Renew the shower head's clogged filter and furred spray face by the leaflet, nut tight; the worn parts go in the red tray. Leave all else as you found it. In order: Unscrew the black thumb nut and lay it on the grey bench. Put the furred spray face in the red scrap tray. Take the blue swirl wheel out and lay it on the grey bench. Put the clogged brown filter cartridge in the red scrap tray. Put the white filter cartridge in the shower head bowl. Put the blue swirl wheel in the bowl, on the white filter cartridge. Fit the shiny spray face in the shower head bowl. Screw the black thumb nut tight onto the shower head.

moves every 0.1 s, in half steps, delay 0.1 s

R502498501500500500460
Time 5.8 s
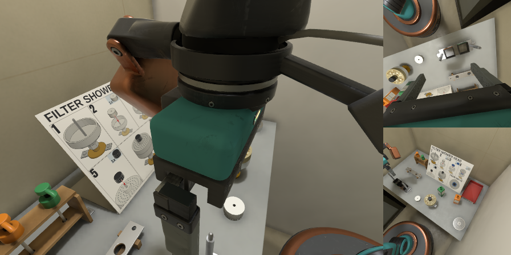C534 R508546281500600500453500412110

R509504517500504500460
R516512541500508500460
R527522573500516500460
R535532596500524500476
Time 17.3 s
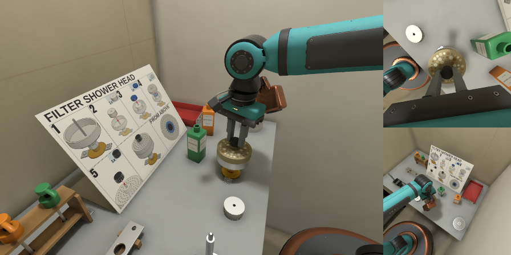C534 R532585357500600500422500563026

R502496497500372500500
R502496497500372500500
R502496497500372500500
R502496497500370500500
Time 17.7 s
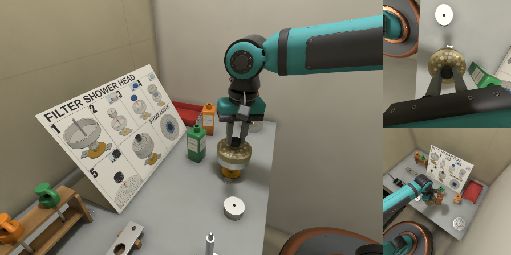C534 R532585357500600500401500485026

R504494498500370500500
R504494498500372500500
R504494498500372500500
R504494498500372500500
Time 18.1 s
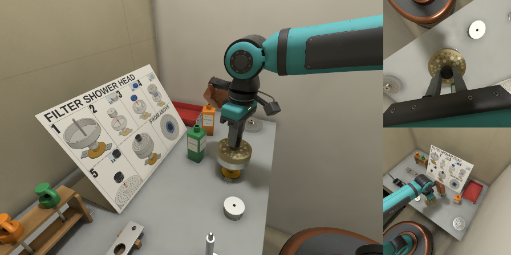C534 R532585357500600500445500416026

R504494498500372500500
R504494498500372500500
R504494498500372500500
R505494499500372500500
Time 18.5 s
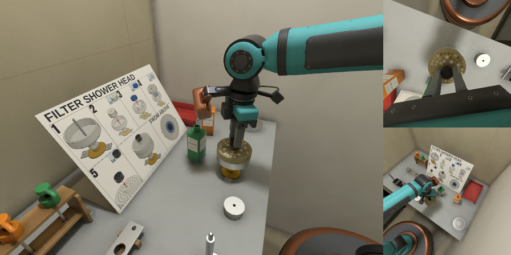C534 R532585357500600500525500403026

R504492500500372500500
R504492500500372500500
R504492500500372500500
R504492500500372500500
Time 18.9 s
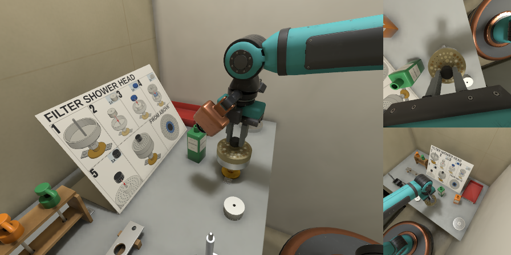C534 R532585357500600500589500454026

R503492499500372500500
R503492499499370502500
R503492499499370502500
R502492501499380502500
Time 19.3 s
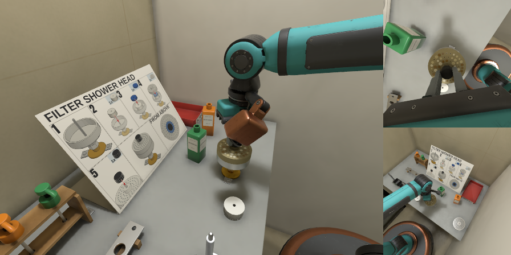C534 R532585357500600500593500536026

R502492501502420501500
R502492501502464501500
hold
hold
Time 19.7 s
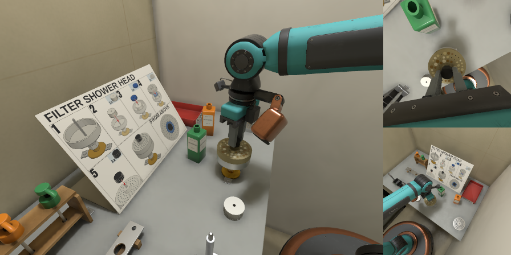C534 R532585357500600500568500573026

R502492501500500500500
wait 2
R502492501502500501510
R500492500500502500509
hold
R501498498500500500500
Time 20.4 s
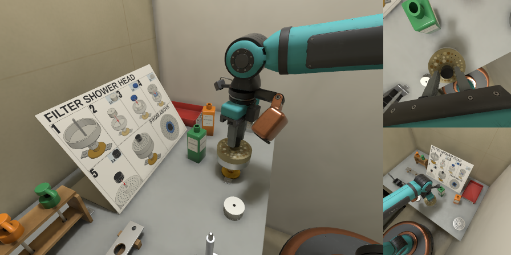C534 R532584357500600500568500574035

R503500499500508500500
R503498499500546500500
R503500499500590500500
R501498498500618500500
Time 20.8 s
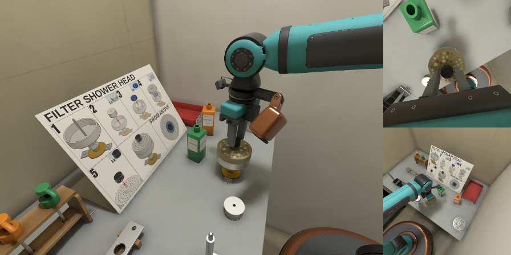C534 R532584357500600500575500566035

R501498498500626500500
R501498498500628500500
R503500499500628500500
R503500499502626501500
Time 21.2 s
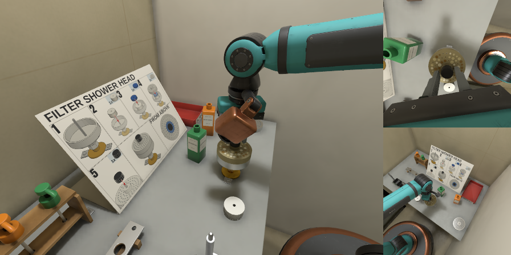C534 R532584357500600500600500493035

R503498499502626501500
R501498498500626500500
R501498498500628500500
R501498498500628500500
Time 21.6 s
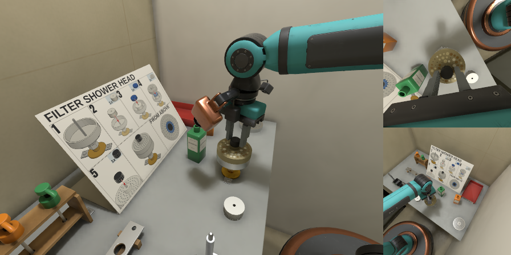C534 R532584357500600500562500421035

R503498499502626501500
R503498499502626501500
R501500498500626500500
R501500498500628500500
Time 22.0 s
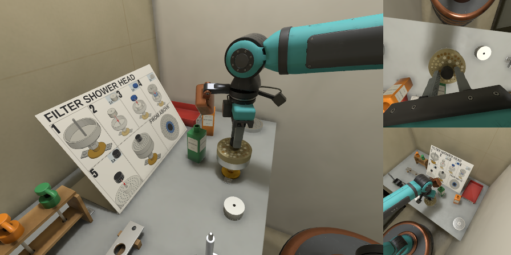C534 R532584357500600500483500401035

R500498500500628500500
R502498501500626500500
R501498498500626500500
R501498498501626498500
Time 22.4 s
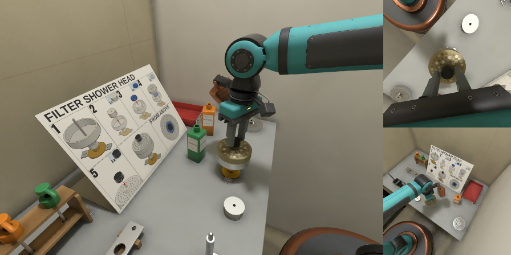C534 R532585357500600499416499446035

R501498498501628498500
R503498499500628500500
R503500499500628500500
R503498499500626500500
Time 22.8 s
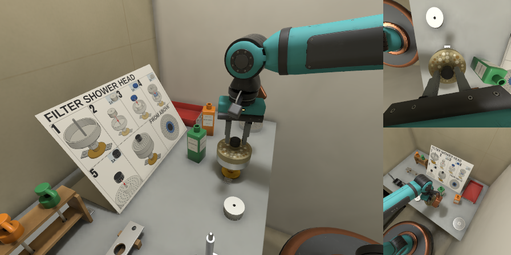C534 R532585357500600500404500527035

R500498500498626499500
R501498498498626499500
R501500498498628499500
R501500498500628500500
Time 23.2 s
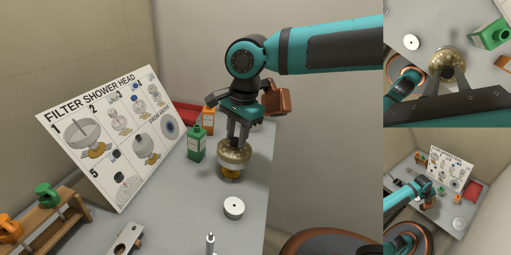C534 R532585357500600500455500589035

R502498501500620500500
R503498499500580500500
R503498499500536500500
R501498498
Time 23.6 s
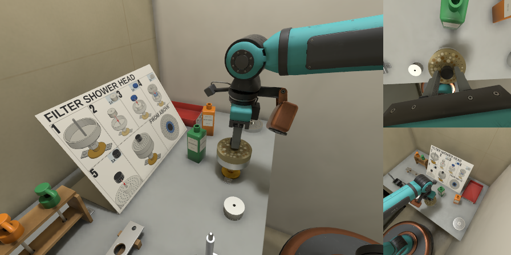C534 R532585357500600500527500596035

R501498498500500500465
hold
hold
hold
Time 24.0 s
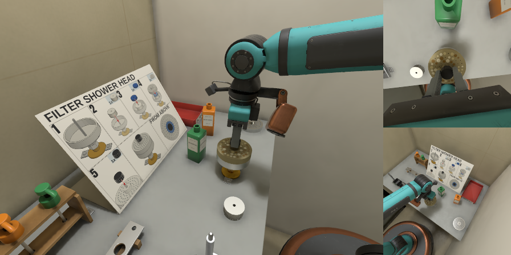C534 R532585357500600500531500595027

R501498498500492500500
R501498498500454500500
R501498498500410500500
R501496498500382500500
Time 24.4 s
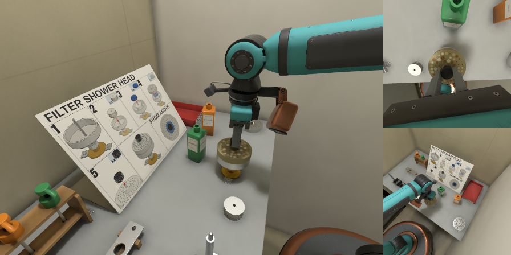C534 R532585357500600500514500599026

R501496498500374500500
R501496498500372500500
R501496498500372500500
R501496498500372500500
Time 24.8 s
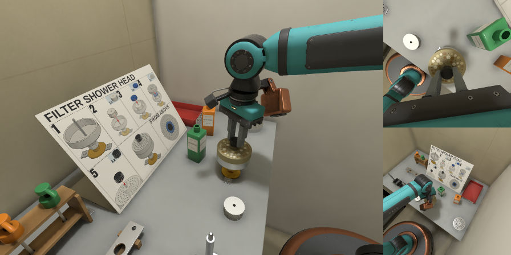C534 R532585357500600500437500578026

R501496498500372500500
R502496497500372500500
R502496497500372500500
R502494497500372500500
